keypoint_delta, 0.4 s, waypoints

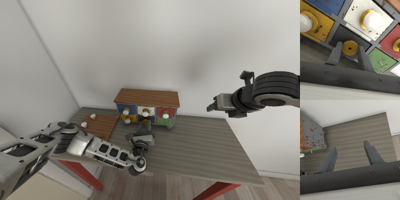R 282 291 306, 7 83 56, 99 0 -11, 62. L -26 448 363, 12 0 99, 94 -33 -11, 36. Base. Camera 526, 0 62 79, 100 0 0

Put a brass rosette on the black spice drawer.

R500501498500498504500498504 L502499511492505501508500499 B500500500
